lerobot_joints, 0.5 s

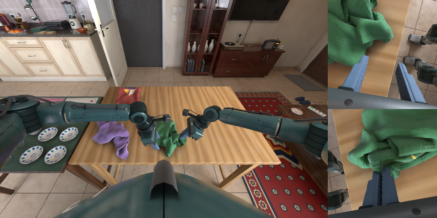R joints 62 41 -90 91 94 -48 -46, 454 -93 882, 0 54 -84, 100 -7 -4, 3. L joints 75 30 -99 106 75 -62 -13, 396 33 925, 1 -26 -96, -100 0 -1, 46. Torso joints 498. Base. Head 0 45. Camera 111 0 1428, 71 0 -71, 0 -100 0
{"right_j1.pos": 62.2, "right_j2.pos": 41.3, "right_j3.pos": -90.4, "right_j4.pos": 90.5, "right_j5.pos": 93.9, "right_j6.pos": -48.0, "right_j7.pos": -45.6, "right_grip.pos": 3, "left_j1.pos": 74.7, "left_j2.pos": 30.4, "left_j3.pos": -99.4, "left_j4.pos": 105.6, "left_j5.pos": 75.3, "left_j6.pos": -62.5, "left_j7.pos": -12.8, "left_grip.pos": 42, "t1.pos": 497.6, "forward.pos": 0.0, "left.pos": 0.0, "turn_left.pos": 0.0, "pan.pos": 0.0, "tilt.pos": 45.1}

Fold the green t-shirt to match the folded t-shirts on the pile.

{"right_j1.pos": 62.2, "right_j2.pos": 41.3, "right_j3.pos": -90.3, "right_j4.pos": 90.5, "right_j5.pos": 93.9, "right_j6.pos": -48.0, "right_j7.pos": -45.7, "right_grip.pos": 0, "left_j1.pos": 72.0, "left_j2.pos": 21.6, "left_j3.pos": -99.5, "left_j4.pos": 99.8, "left_j5.pos": 72.6, "left_j6.pos": -62.4, "left_j7.pos": -8.5, "left_grip.pos": 42, "t1.pos": 497.6, "forward.pos": 0.1, "left.pos": 0.1, "turn_left.pos": 0.0, "pan.pos": 0.0, "tilt.pos": 45.1}
